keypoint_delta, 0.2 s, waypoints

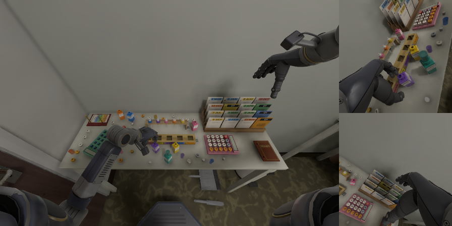R 342 261 372, 0 100 0, 0 0 100, 96, tips 15 -12 123, 21 106 124, 4 106 125, -13 107 122, -28 104 102. L -102 601 318, 0 100 -1, -63 -1 -78, 48, tips 15 -15 124, 23 -78 125, 6 -78 125, -10 -40 66, -21 -39 60. Base. Head 0 48. Camera 694, 0 74 67, 100 0 0

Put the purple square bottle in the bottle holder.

R500499499500501500500501500 L514501504497499497503499504t500500500i501499500m500500500r500500500l500500500 B500500500 E500500
